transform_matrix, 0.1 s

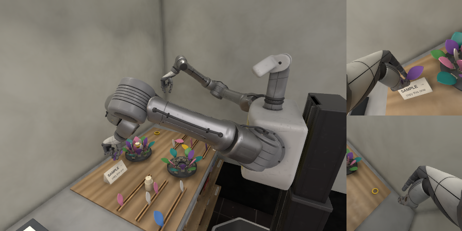R 724 -340 330, -1 -1 -100, 96 27 -1, 10, tips 16 32 134, 17 68 135, 7 48 80, -11 44 71. L 730 223 116, 5 3 -100, -98 -18 -6, 1, tips 16 -37 134, 17 -61 136, 7 -48 73, -11 -45 65. Base. Camera 100 726 641, 44 -81 -38, -88 -47 -3
right matrix: -0.270 0.963 -0.012 0.724 0.963 0.270 -0.009 -0.340 -0.006 -0.014 -1.000 0.330; gripper: 0.010; thumb: 0.016 0.032 0.134; index: 0.017 0.068 0.135; middle: 0.007 0.048 0.080; ring: -0.011 0.044 0.071
left matrix: 0.179 -0.982 0.054 0.730 -0.984 -0.178 0.026 0.223 -0.016 -0.058 -0.998 0.116; gripper: 0.001; thumb: 0.016 -0.037 0.134; index: 0.017 -0.061 0.136; middle: 0.007 -0.048 0.073; ring: -0.011 -0.045 0.065
base: 0.000 0.000 0.000

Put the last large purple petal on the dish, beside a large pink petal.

right matrix: -0.270 0.963 -0.011 0.723 0.963 0.269 -0.009 -0.340 -0.006 -0.013 -1.000 0.330; index: 0.016 0.069 0.135; middle: 0.007 0.047 0.080
left matrix: 0.387 -0.919 0.072 0.689 -0.919 -0.391 -0.058 0.195 0.081 -0.044 -0.996 0.120; gripper: 0.000; thumb: 0.017 -0.044 0.132; index: 0.018 -0.054 0.133; middle: 0.007 -0.048 0.072; ring: -0.011 -0.045 0.064
